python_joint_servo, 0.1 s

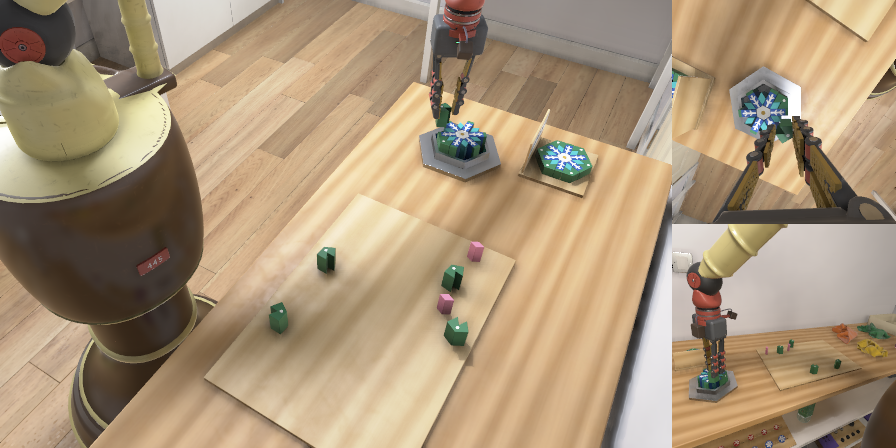R joints -62 37 24 70 0 48 -73, 354 614 111, 0 0 -100, -71 -71 0, 27. Torso joints 254. Camera 855 -209 773, -47 48 -74, 71 70 1
arm.servo_j([-1.086, 0.640, 0.426, 1.230, -0.004, 0.838, -1.270])
arm.gripper.move(0.027)
torso.move(0.254)

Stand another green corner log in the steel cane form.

arm.servo_j([-1.086, 0.644, 0.426, 1.228, -0.004, 0.837, -1.270])
arm.gripper.move(0.000)
